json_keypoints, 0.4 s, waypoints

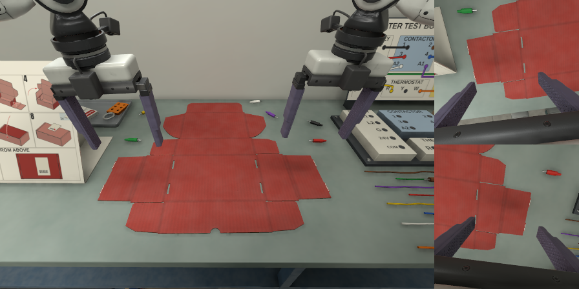R 510 -219 152, 1 4 -100, 1 -100 -4, 124. L 474 191 156, 1 -4 -100, 2 -100 4, 124. Base. Head 0 42. Camera 153 0 434, 74 0 -67, 0 -100 0
{"right": {"points": [509.2, -223.5, 272.3, 509.1, -146.9, 155.1, 511.0, -290.8, 149.7]}, "left": {"points": [473.6, 195.9, 275.9, 475.6, 118.7, 159.2, 473.0, 262.5, 152.8]}, "base": [0.0, 0.0, 0.000], "head": [0.001, 0.734]}

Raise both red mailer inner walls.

{"right": {"points": [511.1, -232.8, 193.7, 509.6, -155.5, 77.1, 512.3, -299.3, 70.6]}, "left": {"points": [500.5, 239.1, 203.1, 501.3, 162.3, 86.1, 499.2, 306.2, 80.3]}, "base": [0.1, 0.0, 0.000]}
